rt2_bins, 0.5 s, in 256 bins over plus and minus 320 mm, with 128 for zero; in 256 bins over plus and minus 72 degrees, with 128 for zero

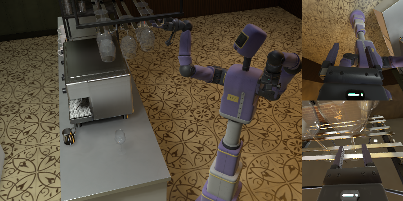R 255 -439 1071, 66 -72 21, 74 67 0, 44. L 290 161 874, -1 0 -100, 0 -100 0, 68. Camera 1455 275 1666, -67 -41 -61, -51 86 -2

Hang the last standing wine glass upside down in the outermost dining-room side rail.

0 120 137 128 128 128 128 75 128 128 128 128 128 128 0
